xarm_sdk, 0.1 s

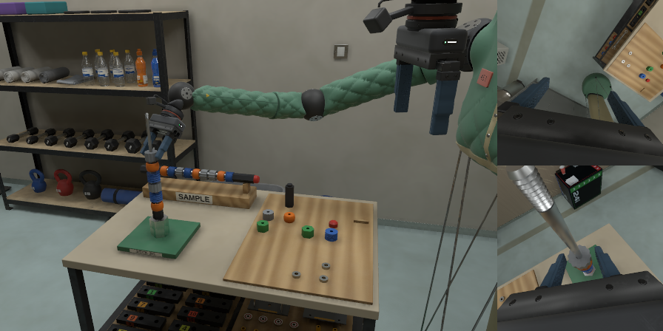R 1076 -180 1080, 45 55 -70, 77 -64 0, 54. L 574 445 1343, 0 0 -100, 0 -100 0, 110. Base. Camera 861 1014 1503, -6 -93 -37, -100 7 -2
right.set_servo_cartesian([1075.9, -179.7, 1080.0, 179.9, -45.3, 50.7])
right.set_gripper_position(419)
left.set_servo_cartesian([573.6, 444.8, 1343.3, 179.9, 0.1, 0.0])
left.set_gripper_position(850)
base.move(0.0, 0.0, 0.0)

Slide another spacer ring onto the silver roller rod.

right.set_servo_cartesian([1069.3, -187.2, 1080.6, 179.9, -45.3, 50.6])
left.set_servo_cartesian([573.9, 445.2, 1343.0, 179.9, 0.2, 0.0])
base.move(0.0, 0.1, 0.0)
